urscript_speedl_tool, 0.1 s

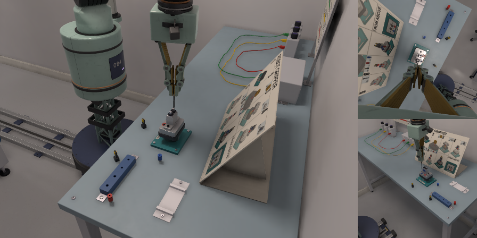R -5 441 727, 0 100 1, -99 0 14, 3. Camera 629, 1 61 79, 100 -2 0

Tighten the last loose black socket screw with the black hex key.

speedl(in_tool([0.025, -0.019, 0.029, 0.07, -0.05, -0.70]), a=5)
rq_move(255)
